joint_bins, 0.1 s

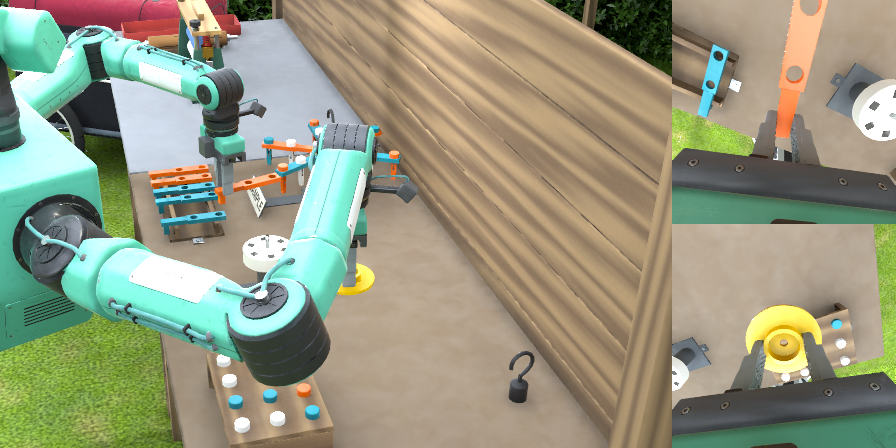R joints 132 76 -113 121 -74 99 -106, 439 -394 258, 1 0 -100, -50 -87 -1, 42. L joints 97 36 -90 113 97 -91 73, 507 113 173, -1 0 -100, -7 -100 0, 17. Torso joints 590. Base. Camera -304 -1392 1038, 51 71 -49, 81 -58 1

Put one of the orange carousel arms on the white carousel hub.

127 128 128 128 127 127 128 75 127 113 127 117 128 129 140 0 130 128 128 128
